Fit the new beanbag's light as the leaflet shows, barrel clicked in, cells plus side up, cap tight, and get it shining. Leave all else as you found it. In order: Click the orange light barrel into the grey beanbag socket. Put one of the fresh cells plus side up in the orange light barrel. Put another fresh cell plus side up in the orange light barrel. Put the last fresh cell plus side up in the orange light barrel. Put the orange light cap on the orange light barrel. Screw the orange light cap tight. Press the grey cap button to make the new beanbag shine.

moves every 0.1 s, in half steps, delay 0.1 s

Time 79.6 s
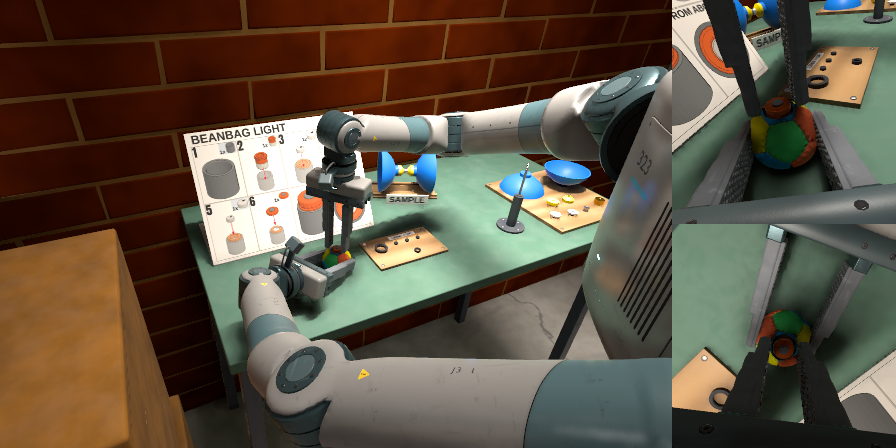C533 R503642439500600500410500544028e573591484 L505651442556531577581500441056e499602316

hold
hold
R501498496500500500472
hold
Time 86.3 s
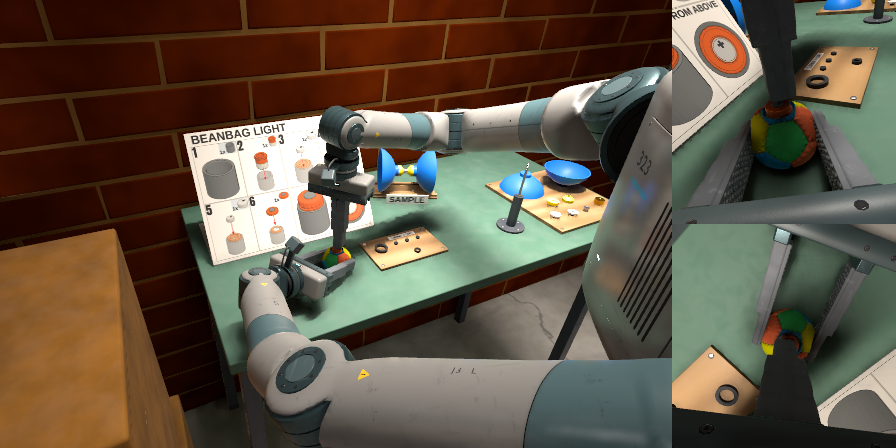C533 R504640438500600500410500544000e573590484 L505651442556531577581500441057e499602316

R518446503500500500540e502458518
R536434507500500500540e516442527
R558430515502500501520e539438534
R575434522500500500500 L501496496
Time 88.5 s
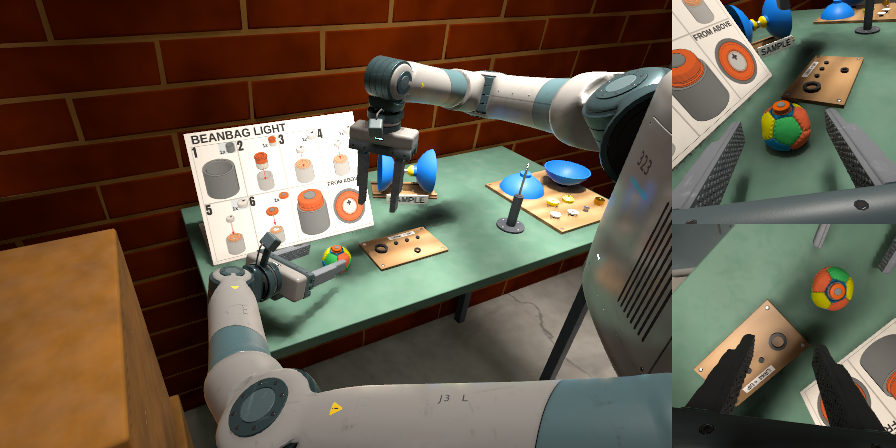C533 R524618445500600500410500544060e590571495 L496641429556531577581500441084e490596302

done
